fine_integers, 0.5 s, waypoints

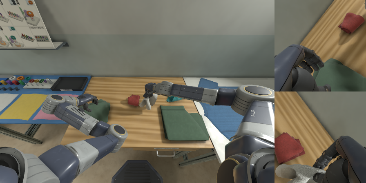R 571 -78 282, 12 5 -99, 89 43 12, 3, tips 11 28 123, 21 44 123, 6 48 126, -13 47 122, -28 49 109. L 459 290 294, 8 -3 -100, -90 42 -8, 40, tips 15 -19 124, 21 -74 126, 4 -74 125, -13 -75 122, -27 -77 109. Base. Head 0 49. Camera 112 0 843, 66 0 -75, 0 -100 0
57112,-7762,28156,16326,25925,1546,292,1059,2798,12335,2067,4424,12346,640,4757,12594,-1251,4709,12152,-2807,4915,10941,45880,29047,29436,-16564,26114,-1065,3997,1510,-1922,12444,2088,-7392,12551,374,-7446,12546,-1257,-7510,12156,-2746,-7699,10916,0,0,0,17,8517

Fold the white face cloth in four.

58584,-9189,28204,17554,24989,1657,0,1827,6113,11057,1857,2791,11414,498,3753,11992,-1242,4729,12109,-2798,4912,10942,45910,29099,29397,-16613,26141,-1066,4002,1522,-1898,12446,2085,-7398,12549,380,-7400,12541,-1256,-7516,12153,-2748,-7716,10916,30,2,1,-130,8517
